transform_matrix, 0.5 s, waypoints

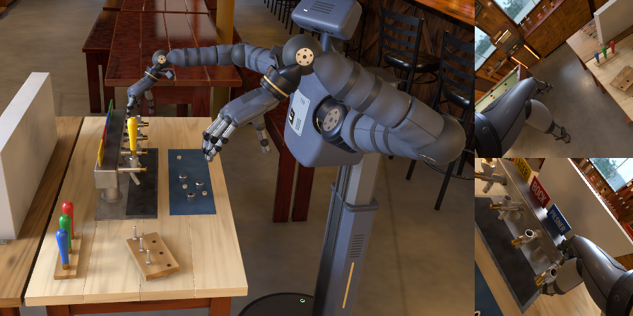R 567 -524 204, 0 -1 -100, 92 40 0, 54, tips 15 -1 124, 15 94 125, 7 43 74, -10 41 66, -21 39 59. L 403 439 528, 0 0 -100, -100 0 0, 96, tips 15 12 123, 21 -106 124, 4 -106 125, -13 -107 122, -28 -104 102. Base. Camera 609 1285 969, -21 -86 -47, -98 20 6
right matrix: -0.403 0.915 0.003 0.567 0.915 0.403 -0.009 -0.524 -0.010 -0.001 -1.000 0.204; gripper: 0.054; thumb: 0.015 -0.001 0.124; index: 0.015 0.094 0.125; middle: 0.007 0.043 0.074; ring: -0.010 0.041 0.066; little: -0.021 0.039 0.059
left matrix: 0.000 -1.000 0.000 0.403 -1.000 0.000 0.000 0.439 0.000 0.000 -1.000 0.528; gripper: 0.096; thumb: 0.015 0.012 0.123; index: 0.021 -0.106 0.124; middle: 0.004 -0.106 0.125; ring: -0.013 -0.107 0.122; little: -0.028 -0.104 0.102
base: 0.000 0.000 0.000

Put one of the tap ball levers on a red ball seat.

right matrix: -0.403 0.915 0.004 0.531 0.915 0.403 -0.008 -0.408 -0.009 0.000 -1.000 0.214; gripper: 0.022; thumb: 0.015 0.021 0.124; index: 0.015 0.069 0.125; middle: 0.007 0.043 0.073; ring: -0.010 0.041 0.065; little: -0.021 0.040 0.058
left matrix: 0.000 -1.000 0.000 0.403 -1.000 0.000 0.000 0.440 0.000 0.000 -1.000 0.528
